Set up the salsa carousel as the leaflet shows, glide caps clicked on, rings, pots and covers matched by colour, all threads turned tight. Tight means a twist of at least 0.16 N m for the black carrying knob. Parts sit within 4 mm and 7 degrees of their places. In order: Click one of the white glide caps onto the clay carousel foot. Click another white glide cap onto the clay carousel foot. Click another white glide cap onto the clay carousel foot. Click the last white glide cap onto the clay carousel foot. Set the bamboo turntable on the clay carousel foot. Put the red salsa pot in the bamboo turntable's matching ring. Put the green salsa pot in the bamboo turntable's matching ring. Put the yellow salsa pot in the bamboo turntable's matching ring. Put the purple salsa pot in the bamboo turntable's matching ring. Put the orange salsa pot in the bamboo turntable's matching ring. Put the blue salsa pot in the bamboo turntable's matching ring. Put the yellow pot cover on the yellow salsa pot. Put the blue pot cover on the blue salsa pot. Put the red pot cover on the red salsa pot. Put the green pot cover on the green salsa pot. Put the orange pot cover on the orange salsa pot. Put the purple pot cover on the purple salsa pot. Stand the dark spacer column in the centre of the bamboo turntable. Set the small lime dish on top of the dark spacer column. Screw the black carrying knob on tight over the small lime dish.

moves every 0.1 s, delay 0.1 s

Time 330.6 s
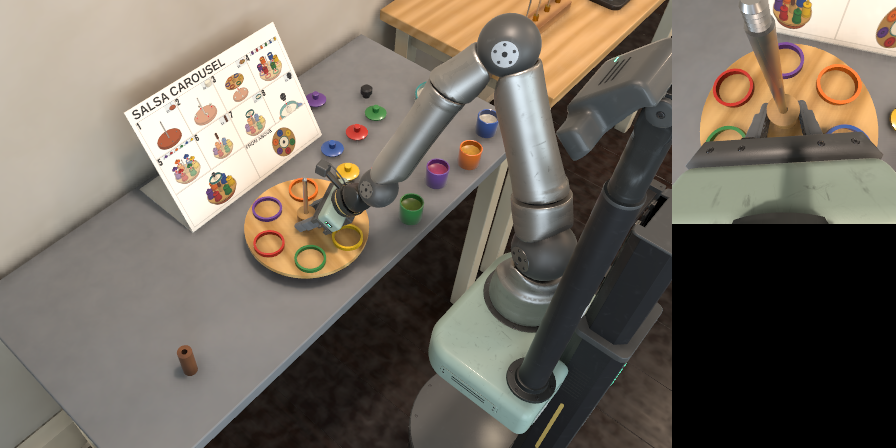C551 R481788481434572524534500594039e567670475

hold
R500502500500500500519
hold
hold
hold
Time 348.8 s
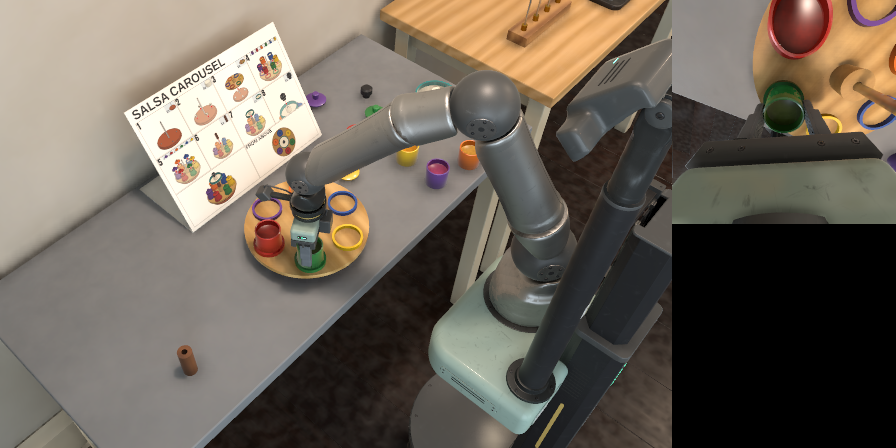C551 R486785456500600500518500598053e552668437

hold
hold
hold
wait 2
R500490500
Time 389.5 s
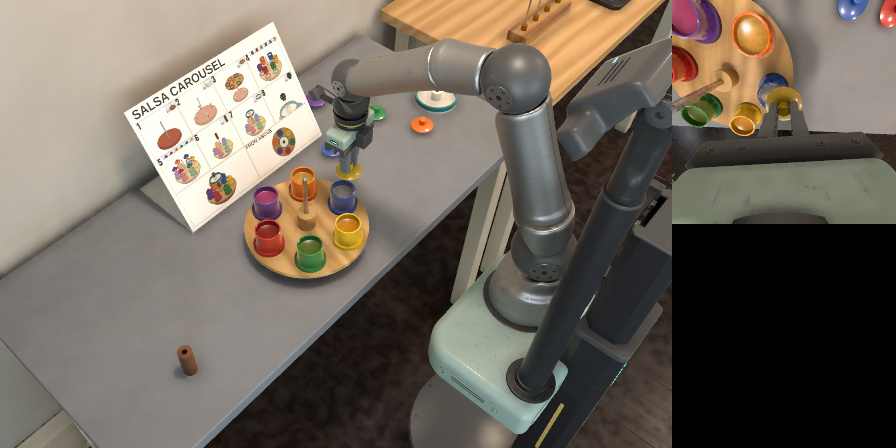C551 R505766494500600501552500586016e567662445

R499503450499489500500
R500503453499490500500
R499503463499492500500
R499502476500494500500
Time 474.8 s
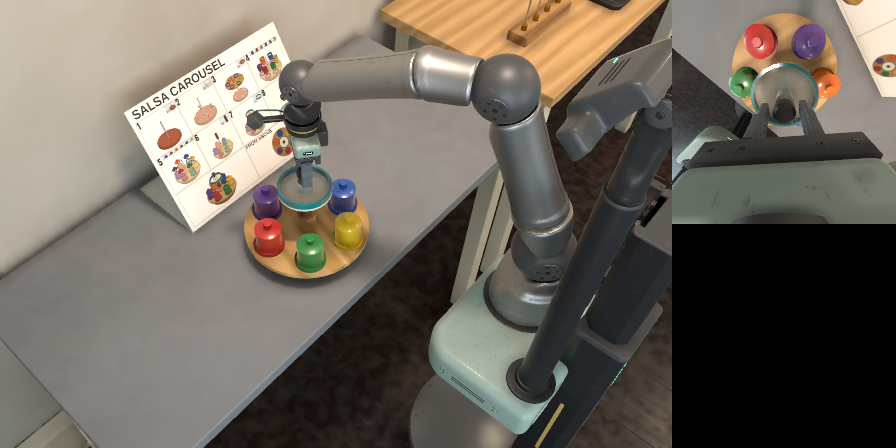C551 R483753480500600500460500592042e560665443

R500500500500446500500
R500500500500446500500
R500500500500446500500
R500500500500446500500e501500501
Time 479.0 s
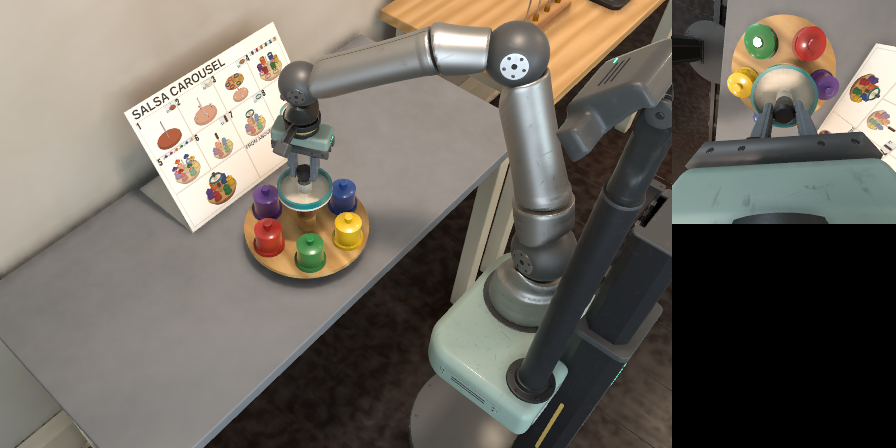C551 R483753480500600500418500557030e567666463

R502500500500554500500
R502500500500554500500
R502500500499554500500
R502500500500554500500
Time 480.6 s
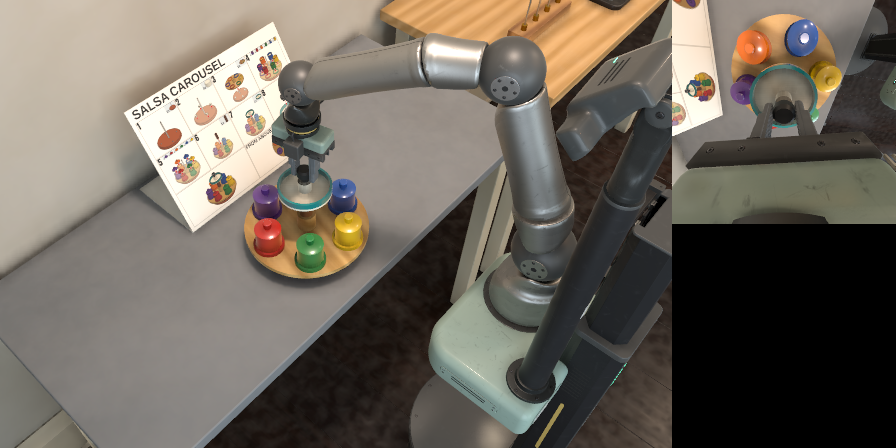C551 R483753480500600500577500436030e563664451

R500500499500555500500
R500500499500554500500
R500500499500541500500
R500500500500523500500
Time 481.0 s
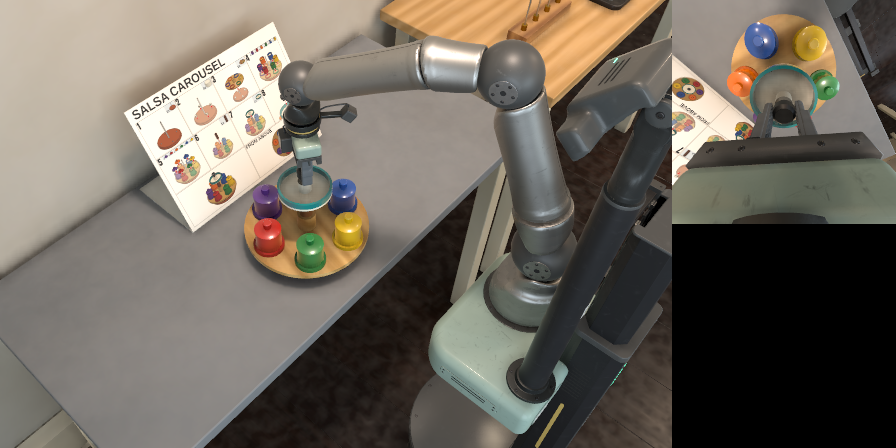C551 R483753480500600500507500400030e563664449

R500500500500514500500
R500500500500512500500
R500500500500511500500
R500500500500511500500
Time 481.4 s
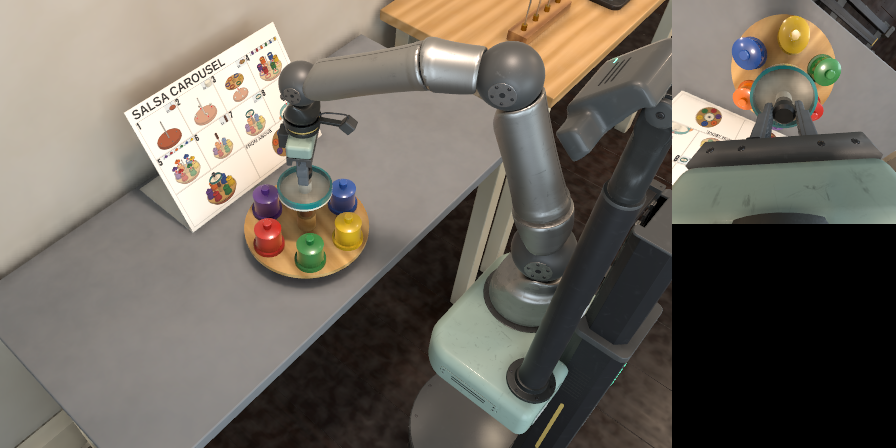C551 R483753480500600500484500401030e562664449

R500501500500511500500e496500491
R500501500500511500500e491501480
R500501500500511500500e488502474
R500501500500512500500e486504471
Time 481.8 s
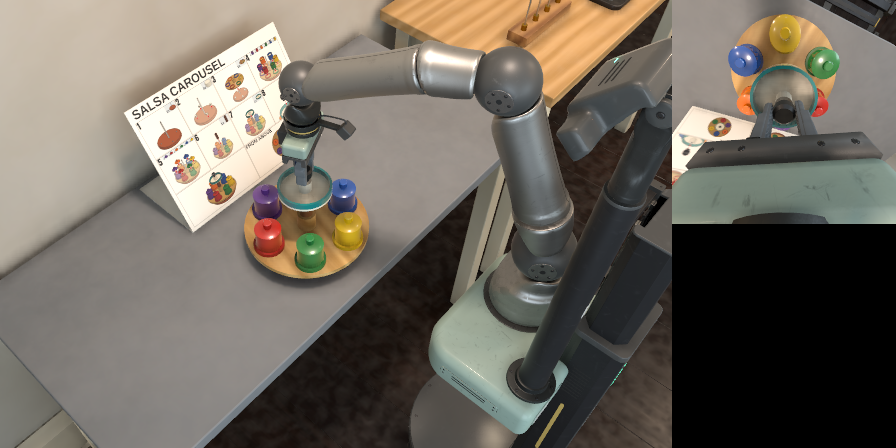C551 R483753480500600500465500406030e559665441

R500501500500514500500e483507467
R500501500500515500500e480510464
R500501500500516500500e478514463
R500500500500515500500e478515466
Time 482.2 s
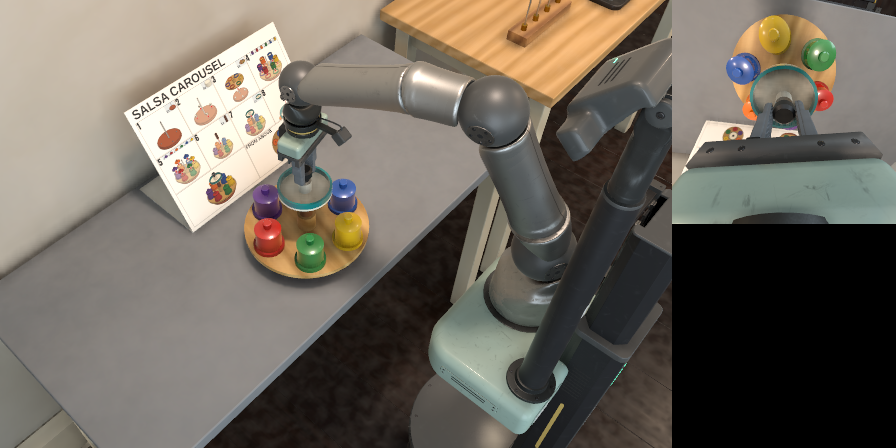C551 R483753480500600500448500415030e551669426

R500500500500508500500
hold
hold
R500500500500500500512
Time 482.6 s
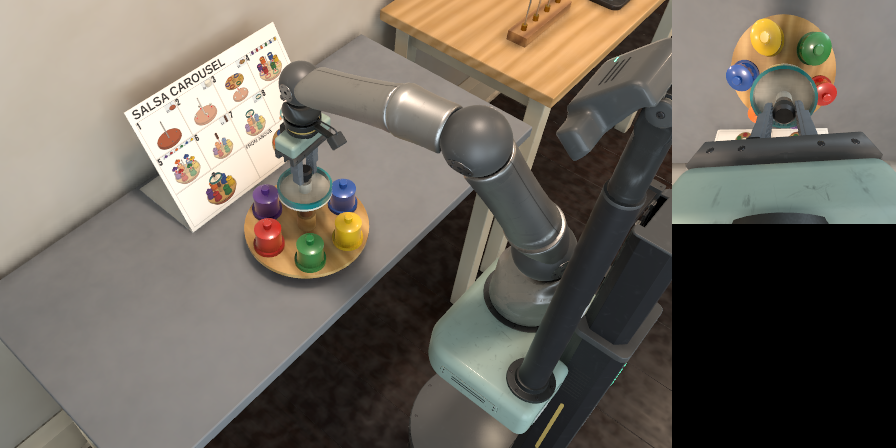C551 R483753480500600500439500421030e548671422

hold
hold
hold
R500500500500497500500e498503496
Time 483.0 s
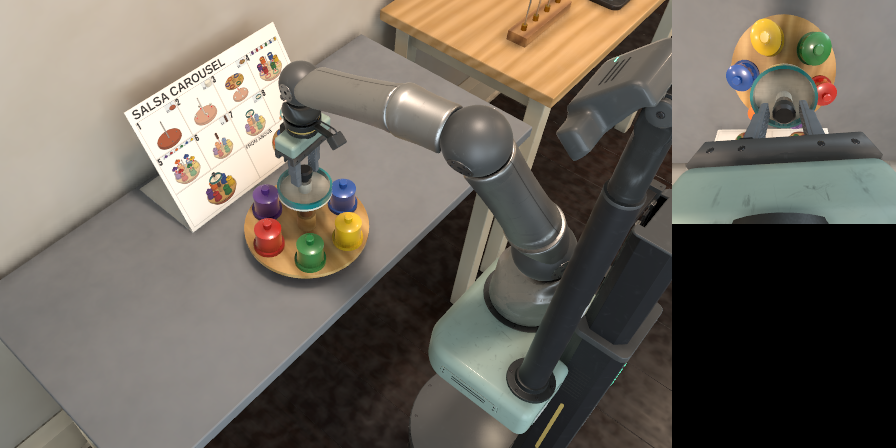C551 R483753480500600500439500421042e548671422

R500500500500483500500e497503495
R500500500501467500500
R500500501500456500500
R501500501500450500500
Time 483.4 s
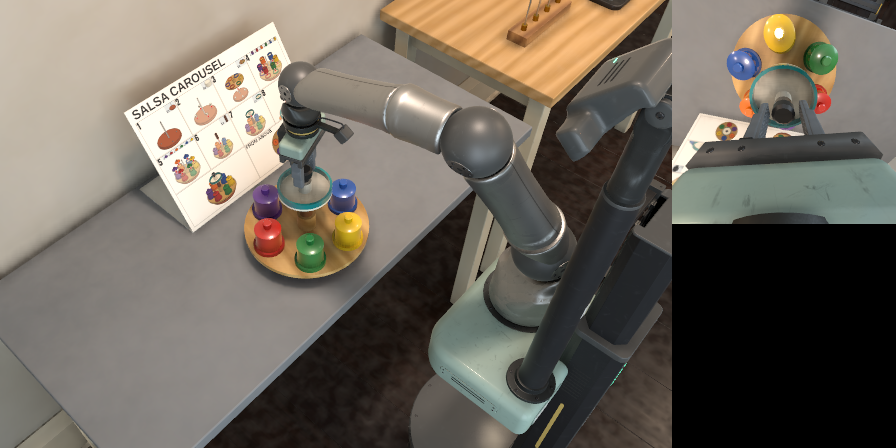C551 R483753480500600500489500401042e549670423

R500500500500447500500
R500499500500446500500
R499500500500447500500
R500500500500447500500
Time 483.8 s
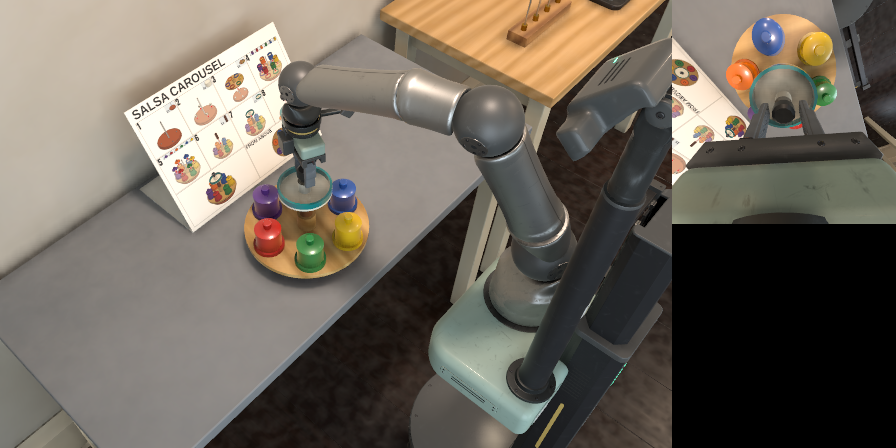C551 R483753480500600500557500418042e553667430

R500500500500447500500
R500500500500447500500
R500500500500447500500
R500499500500447500500
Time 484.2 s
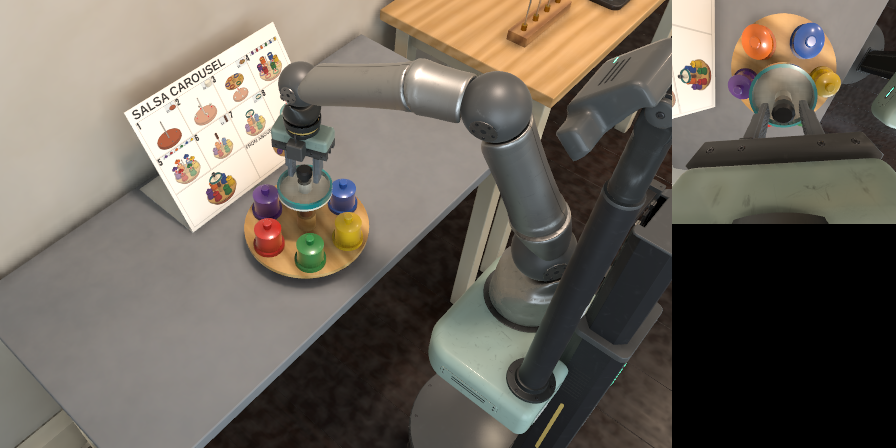C551 R483753480500600500599500486042e556666435

R500500500500447500500
R500500500500446500500
R501500500500447500500
R500500500500447500500e501500504
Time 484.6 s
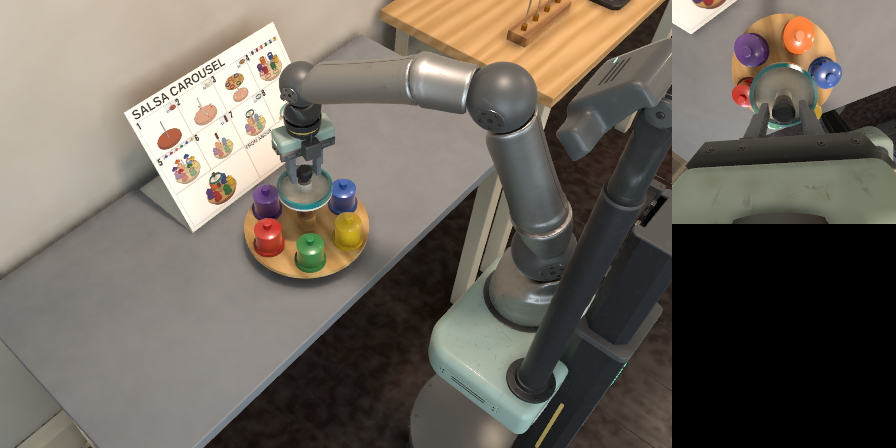C551 R483753480500600500578500563042e559665439

R500500500500447499500
R500500500500447499500
R500500500500446500500
R500500500500447500500
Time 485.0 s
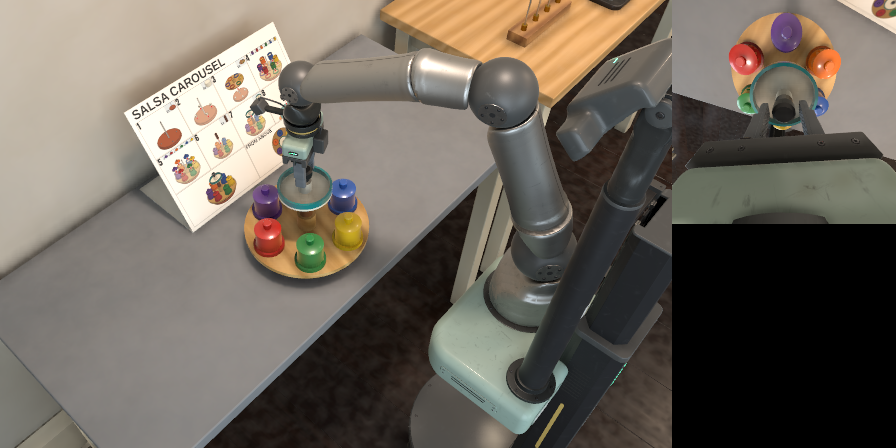C551 R483753480500600500496500600042e559665441

R500500500500447500500
R500500500500447500500
R500500500500447500500
R500500500500447500500
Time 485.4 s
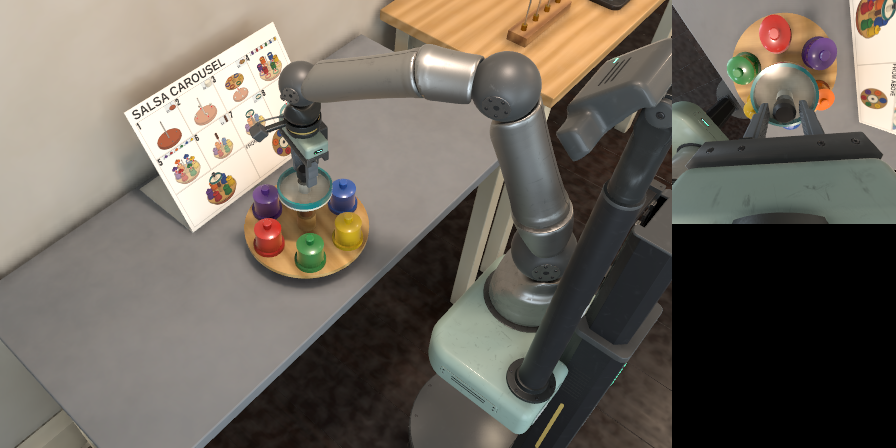C551 R483753480500600500432500573042e560664444

R500500500500446500500
R500500500500446500500e501500502
R500500500500447500500
R500500499500447500500
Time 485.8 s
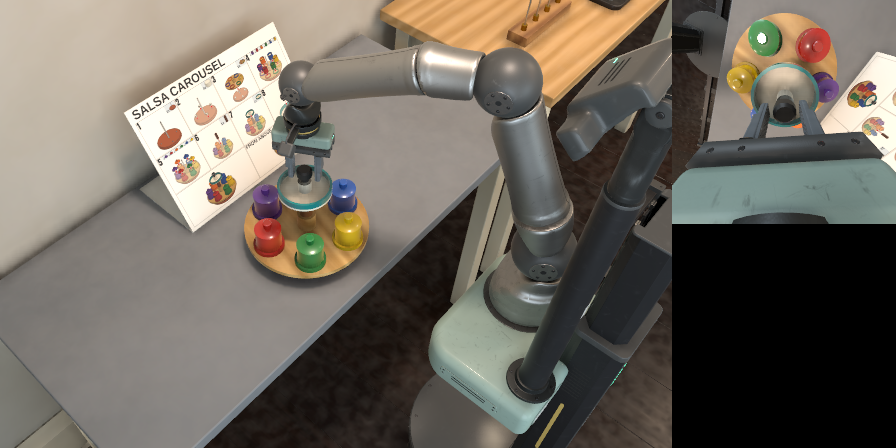C551 R483753480500600500400500500042e561664445

R500500500500447500500
R500500500500449500500
R500500500500457500500
R500500500500467500500
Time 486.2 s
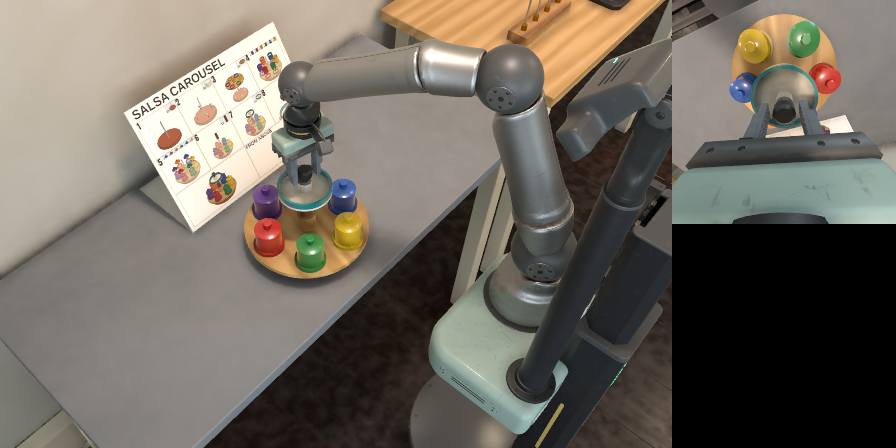C551 R483753480500600500427500431042e562664448

R500500500500482500500
hold
hold
R500500501500501500476
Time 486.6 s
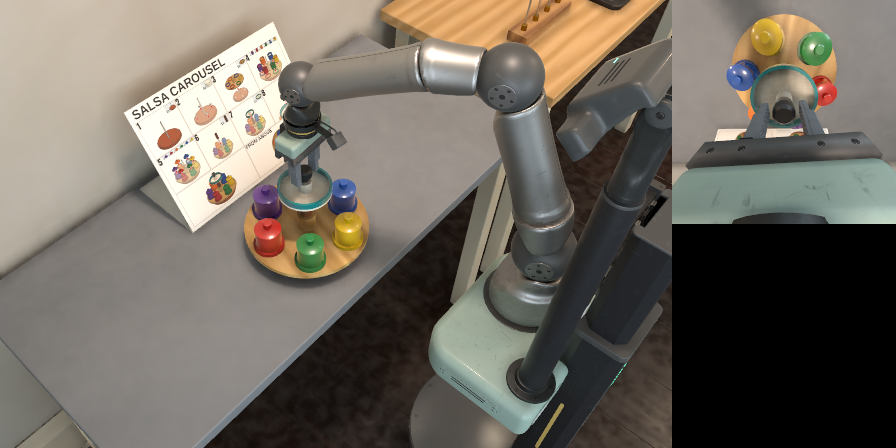C551 R483753480500600500439500421042e562664448

hold
R500500500
hold
R500500500500504500500
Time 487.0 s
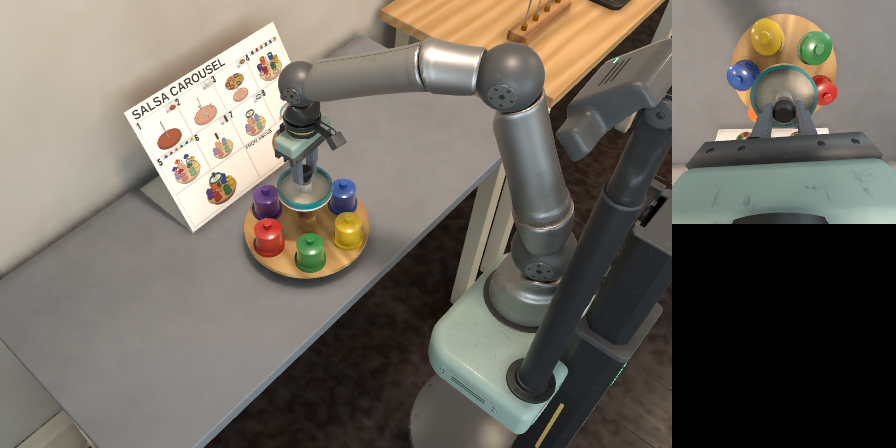C551 R483753480500600500439500421030e562664448

R500500500500517500500
R500500500500532500500
R500500500500544500500
R500500500500551500500
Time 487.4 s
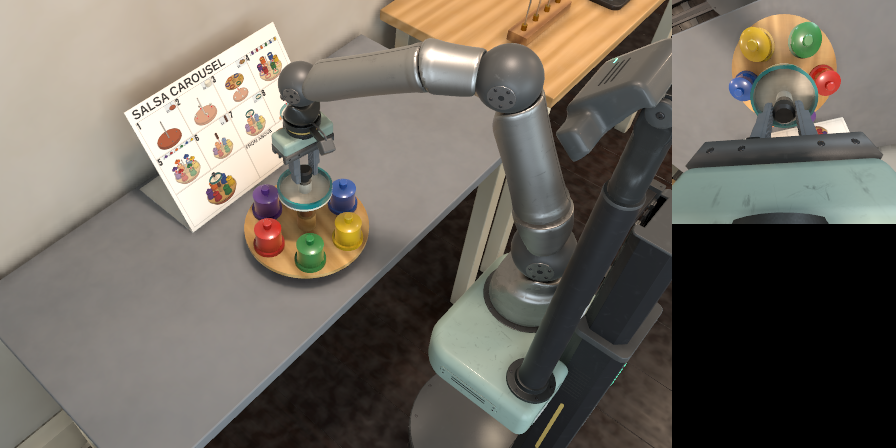C551 R483753480500600500411500455030e562664447

R501500500500553500500e497500492
R501500501500553500500
R501500501500553500500
R501500501500554500500
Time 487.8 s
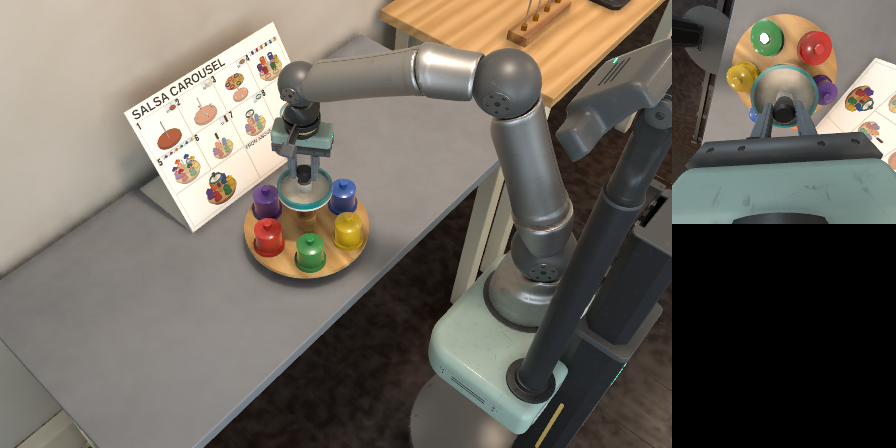C551 R483753480500600500406500534030e561664445

R501500500500554500500
R501500500500553500500
R501500500500553500500
R502500500500553500500
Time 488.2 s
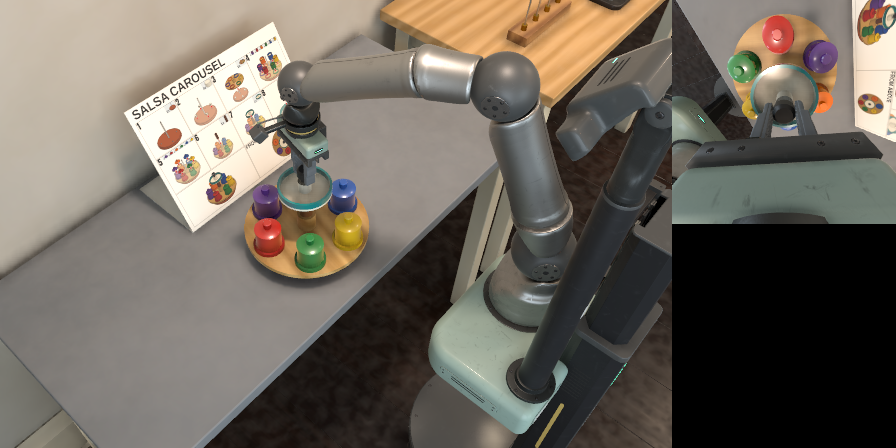C551 R483753480500600500461500592030e560665443

R502500500500554500500
R502501500500554500500e497501491
R502501500500553500500
R502501500500553500500
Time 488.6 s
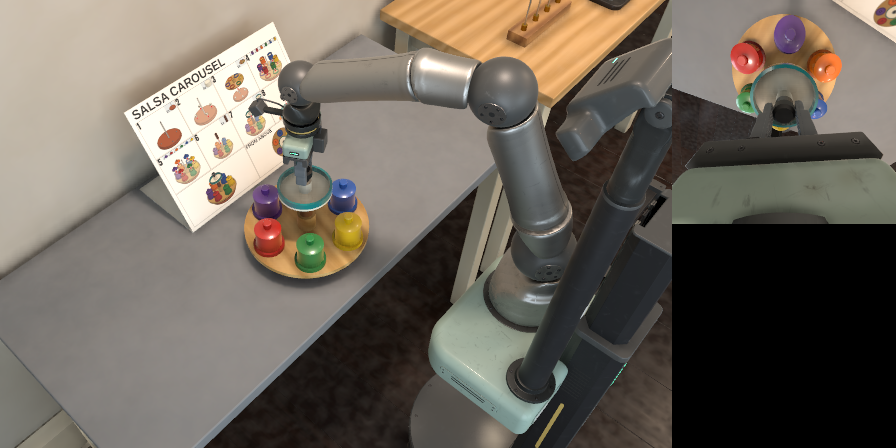C551 R483753480500600500541500591030e558665440

R502501499500554500500
R502501499500554500500
R502501499500553500500
R501501499500553500500
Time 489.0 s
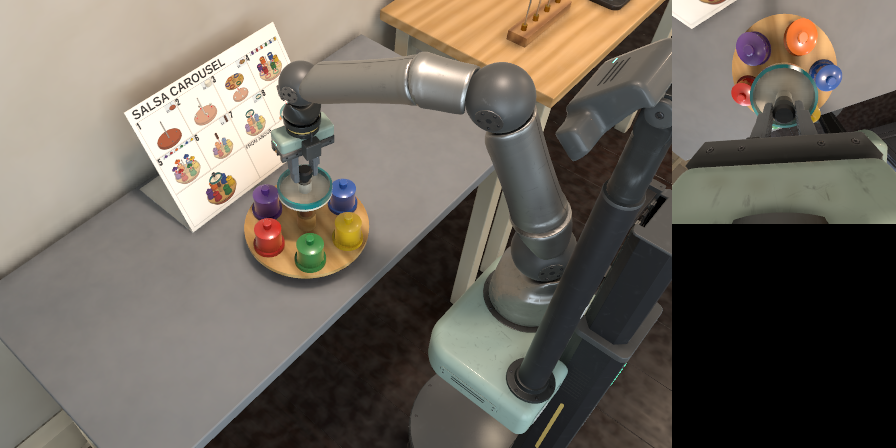C551 R483753480500600500595500532030e557665437

R501501499500554500500e495502490
R501501499500553500500
R501501499500553500500
R501501499500554500500
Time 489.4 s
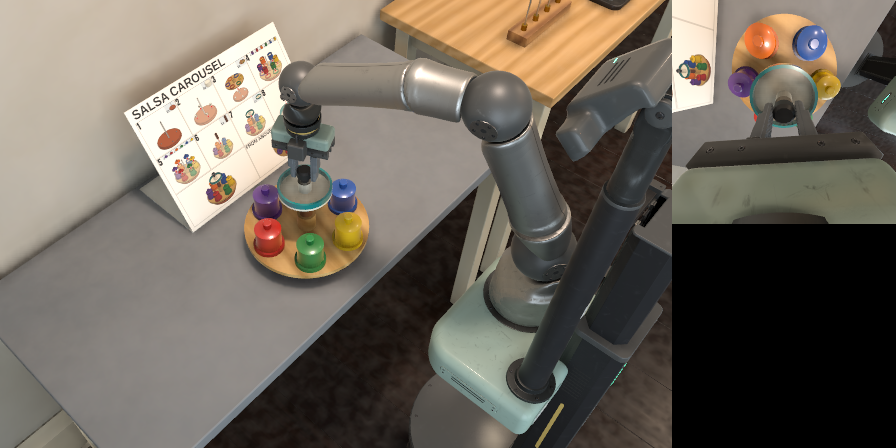C551 R483753480500600500588500452030e555666433

R501501499500553500500e493504488
R500501499499553500500
R500501499500553500500
R500501499500554500500
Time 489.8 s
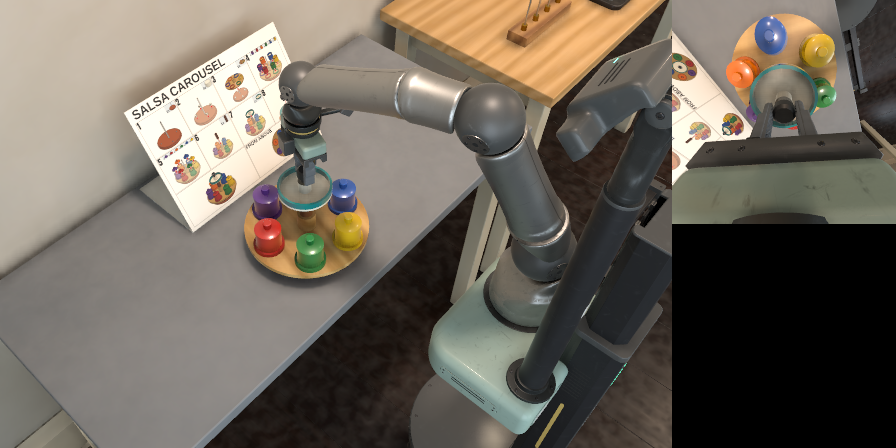C551 R483754480500600500525500403030e552668428

R500501500499554500500
R500501500500551500500e489508484
R500501500500543500500e488509482
R500501500500532500500e485512481
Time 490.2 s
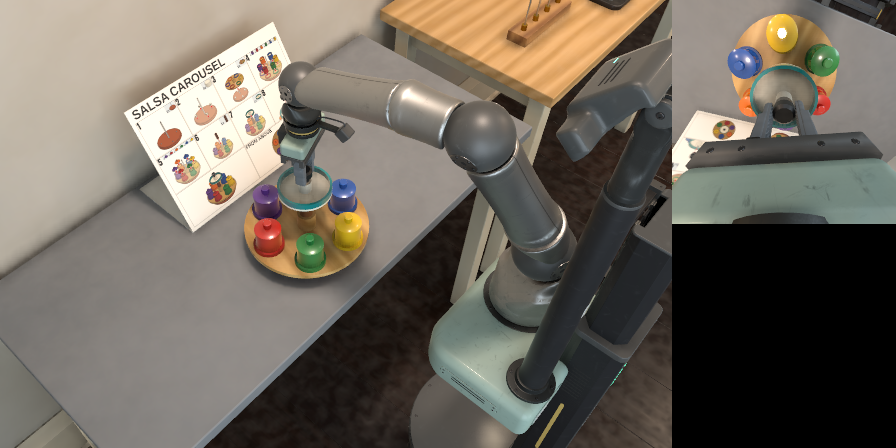C551 R483754480500600500452500412030e548671421

R500500500500518500500
hold
hold
R500500500500500500512
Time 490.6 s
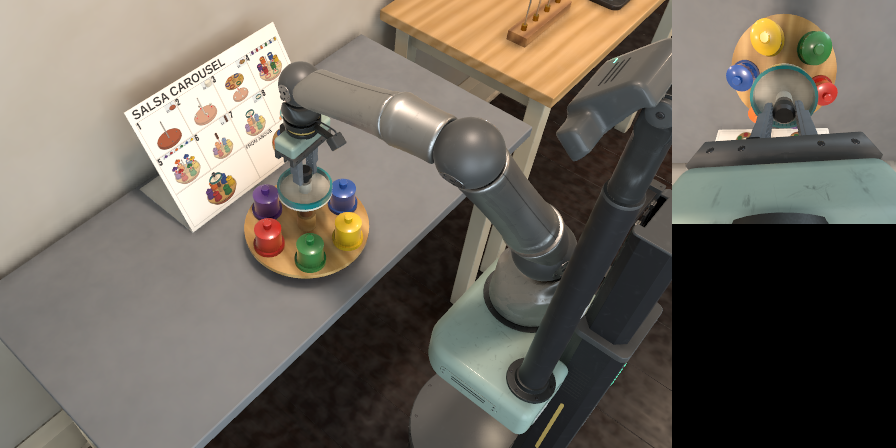C551 R483754480500600500439500421030e546673418

hold
hold
hold
hold
R500500500500489500500e496503495
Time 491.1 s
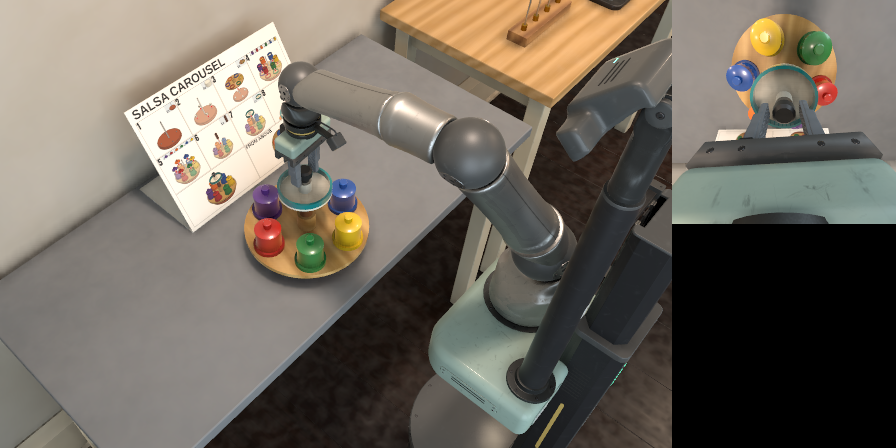C551 R483754480500600500439500421042e546673418

R500500500500474500500e498501498
R500501500500460500500
R501501501500451500500
R500500500500447500500
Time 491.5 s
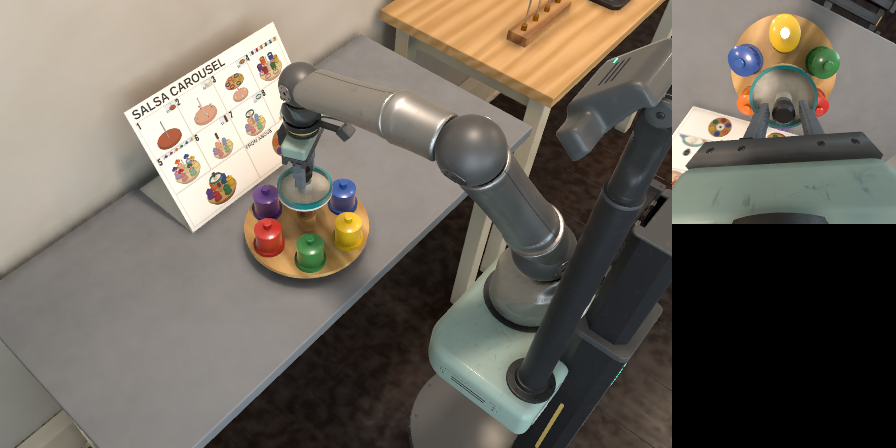C551 R483754480500600500490500400042e548671421

R500499500500446500500
R500499501500446500500
R500500500500446500500
R500500499500446500500
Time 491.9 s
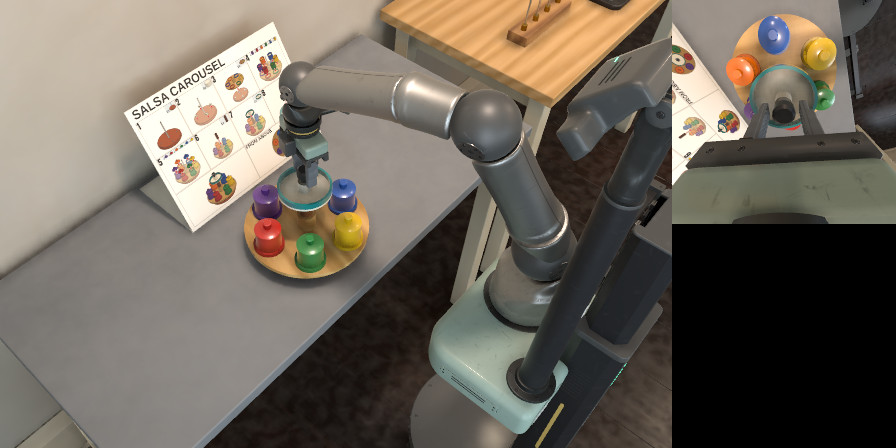C551 R483754480500600500567500426042e553668429

R500500500500446500500
R500500500500446500500
R500500500500446500500
R500500500500446500500
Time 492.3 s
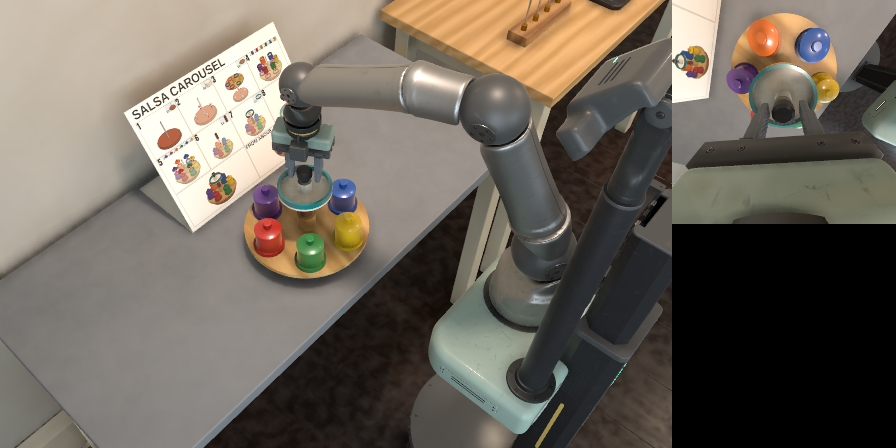C551 R483754480500600500599500511042e556666434

R500500500500446500500
R500500500500446500500
R500500500500446500500e502500505
R500500500500446499500
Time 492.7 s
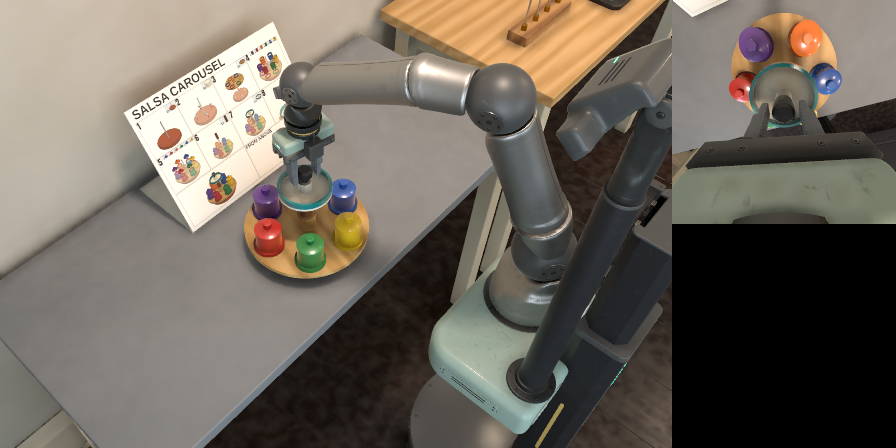C551 R483754480499600500567500574042e558665438

R500500499500446499500
R500500500500446500500
R500500501500445500500
R500500500500445500500
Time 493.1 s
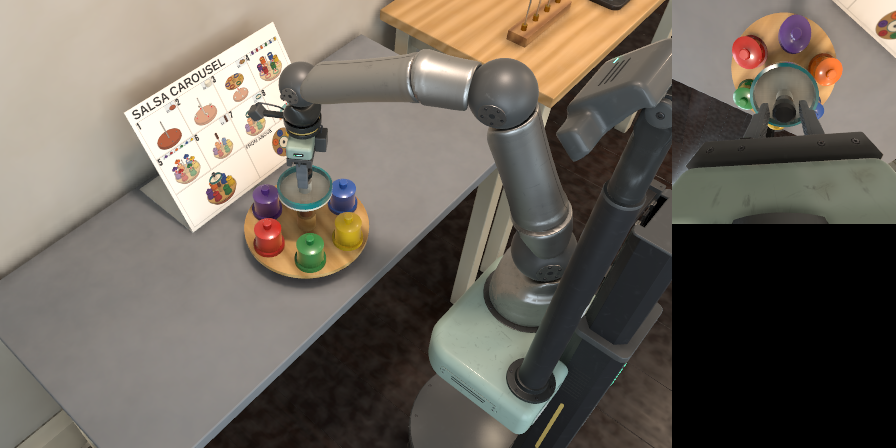C551 R483754480500600500479500598042e559665441

R500500500500446500500
R500500500500446500500
R500500500500446500500
R500500500500446500500e502499502
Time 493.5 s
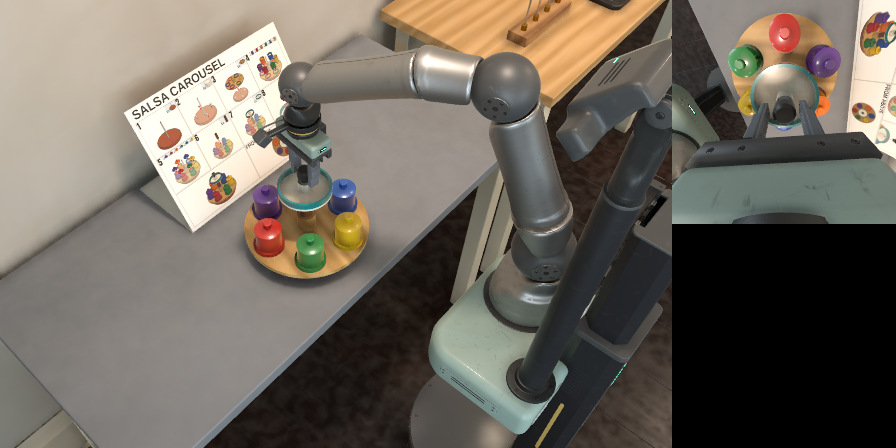C551 R483754480500600500419500559042e560665444

R500500500500446500500
R500500500500446500500
R500500501500446500500
R500500500500446500500
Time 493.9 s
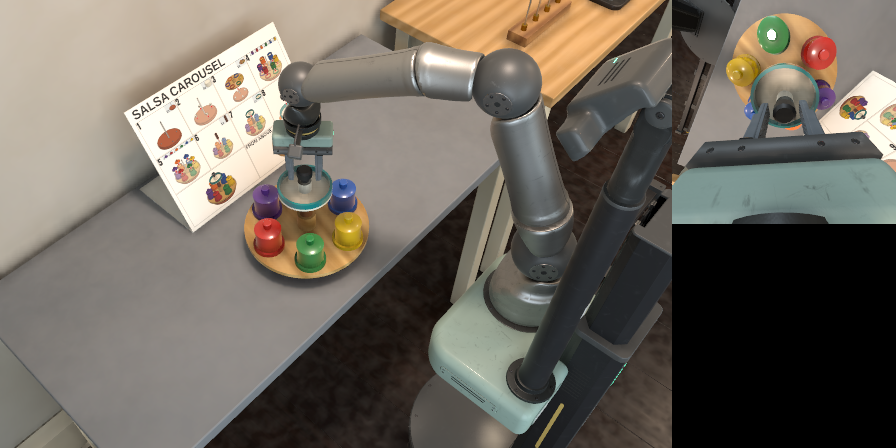C551 R483754480500600500402500480042e561664445

R500500499500446500500
R500500500500457500500
R500500500500475500500
R500500500500486500500
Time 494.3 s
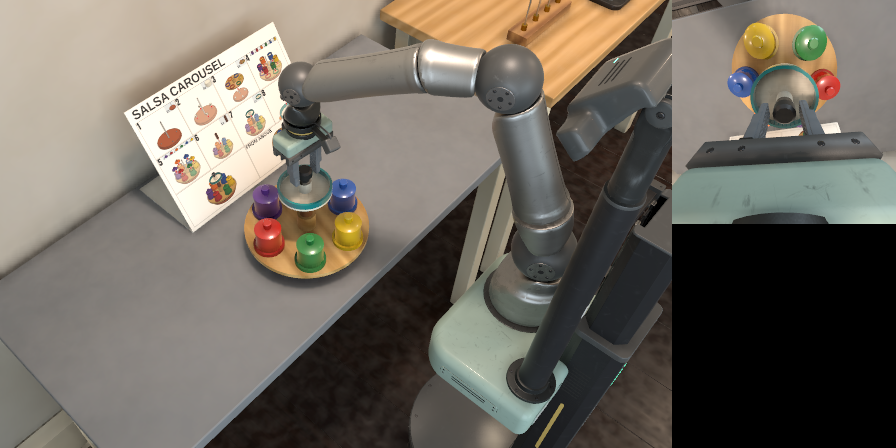C551 R483754480500600500432500427042e562664447

R500500500500489500500
R500500500500489500500
R500500500500489500500
R500500500500490500500
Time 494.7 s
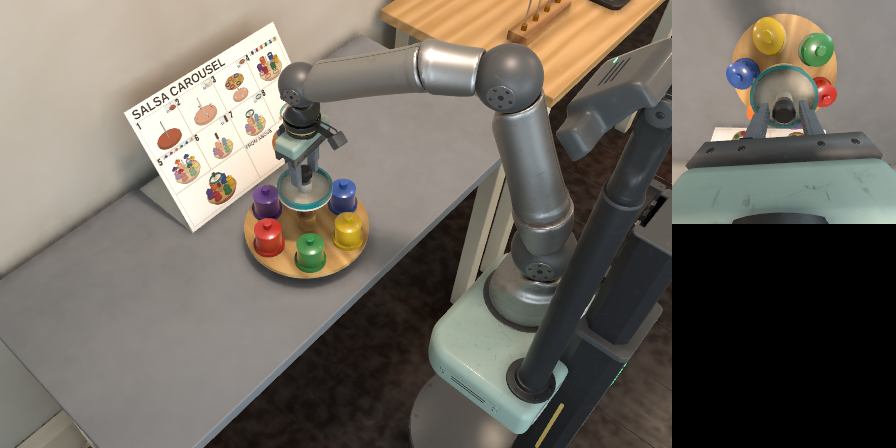C551 R483754480500600500446500416042e562664448

R500501500500490500500e504500512
R500501500500489500500e509501524
R501500501499489500500e510502528
R500500500499488500500e510504531
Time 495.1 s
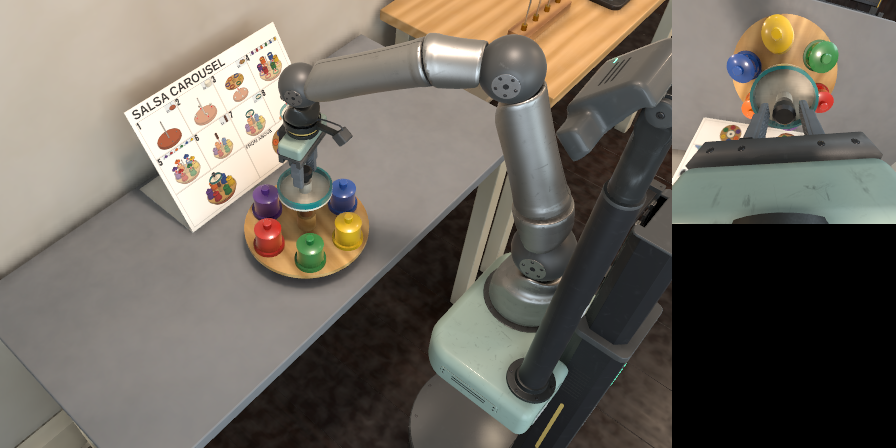C551 R483754480501600500460500408042e565665456

R500500499500486500500e511506534
R500500500500486500500e511509537
R499500499500486500500e509511538
R499499499500488501500e507511532
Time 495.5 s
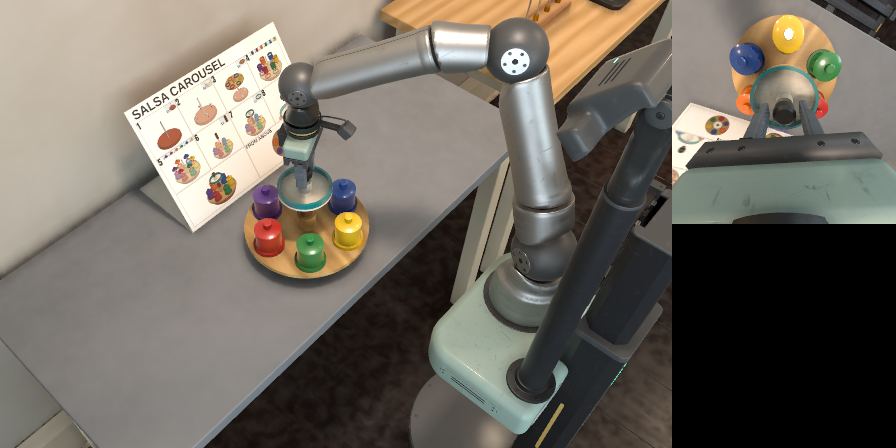C551 R483754480501600500481501402042e569668472

R499499499499493501500
hold
hold
R500500500500500500476
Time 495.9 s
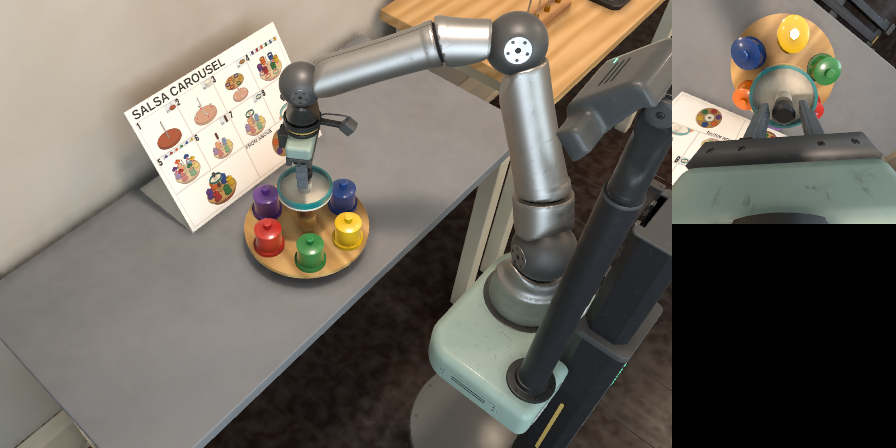C551 R483754480500600500487500401042e570670476

hold
hold
hold
R500500500500506500500e500501503
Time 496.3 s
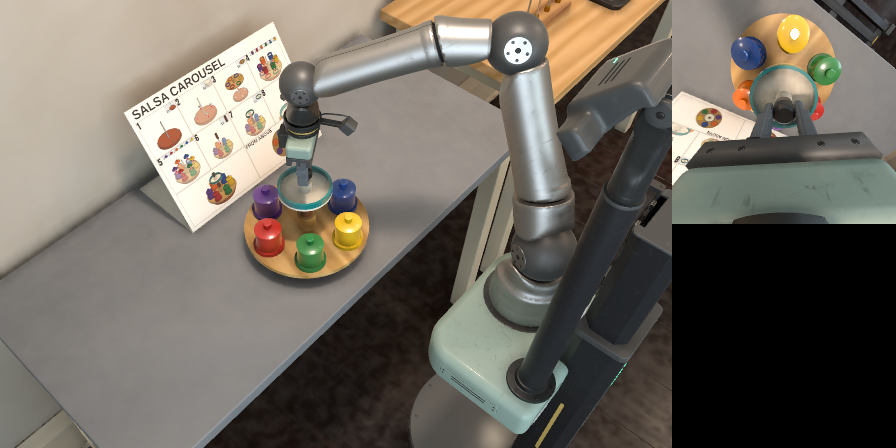C551 R483754480500600500487500401030e570670476

R500500500500521500500e500501503
R500500500500536500500
R500500500500546499500
R500500500500551499500
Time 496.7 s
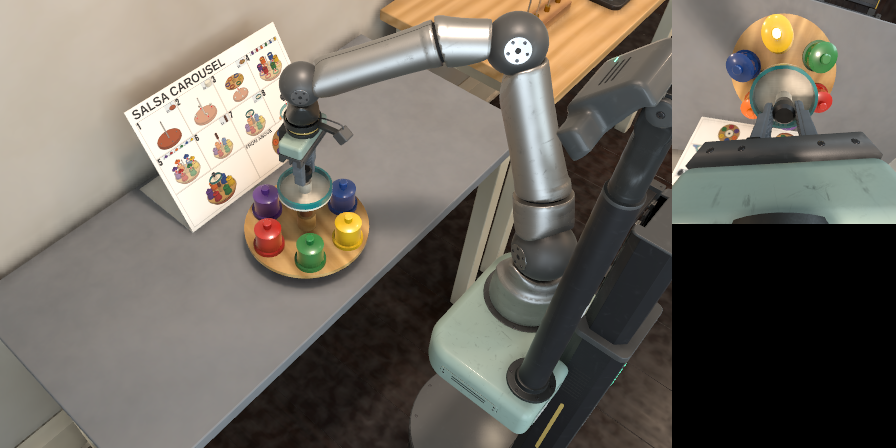C551 R483754480500600500442500419030e570669474

R500500500500553500500
R501500500500553500500
R501500500500553499500
R501500500500554499500
